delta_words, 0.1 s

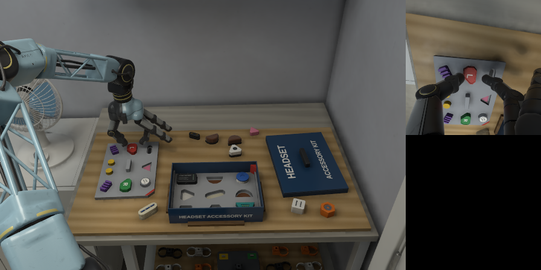R -269 875 1072, 3 100 1, 100 -3 8, 38, tips 0 -32 176, 30 125 157, 0 29 178, -30 125 157. Base. Camera 943, -2 63 78, 100 3 0

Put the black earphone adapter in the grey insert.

R right 46 up 11 away 15 ccw 13 tipleft 1 close 9t500505500i500500500m500495500r500500500 B500500500
